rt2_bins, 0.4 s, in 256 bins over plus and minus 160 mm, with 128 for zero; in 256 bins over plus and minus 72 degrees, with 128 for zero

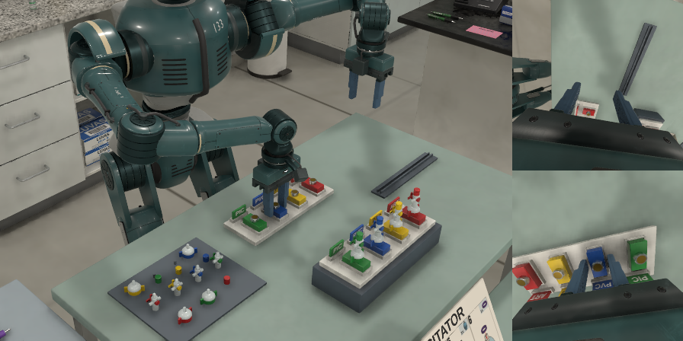R 409 22 33, 0 0 -100, 20 -98 0, 36. L 340 344 187, 0 -1 -100, 98 19 0, 60. Base. Camera 1382 -754 946, -67 50 -55, 59 81 1

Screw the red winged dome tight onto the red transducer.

0 139 106 153 128 128 138 156 128 128 128 128 128 128 115 128 128 128
